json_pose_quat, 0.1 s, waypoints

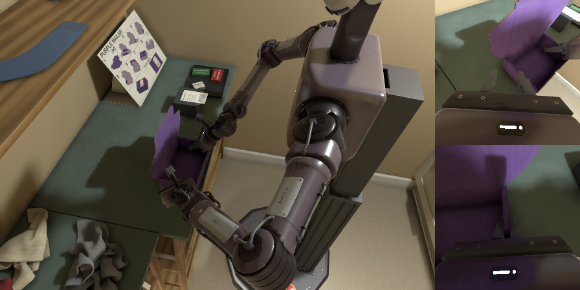R 488 -60 829, 66 3 -75, 4 -100 0, 9. L 474 204 918, 56 -54 -63, -67 -74 4, 46. Base. Camera 185 756 1823, 15 -64 -75, -96 -27 4
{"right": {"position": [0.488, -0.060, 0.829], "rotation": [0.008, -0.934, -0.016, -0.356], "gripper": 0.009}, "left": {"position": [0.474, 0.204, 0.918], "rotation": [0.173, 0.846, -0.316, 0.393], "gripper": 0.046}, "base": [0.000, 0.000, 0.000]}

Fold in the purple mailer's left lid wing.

{"right": {"position": [0.489, -0.061, 0.829], "rotation": [0.012, -0.933, -0.014, -0.359], "gripper": 0.006}, "left": {"position": [0.509, 0.226, 0.924], "rotation": [0.247, 0.761, -0.455, 0.392]}, "base": [0.000, 0.000, 0.001]}
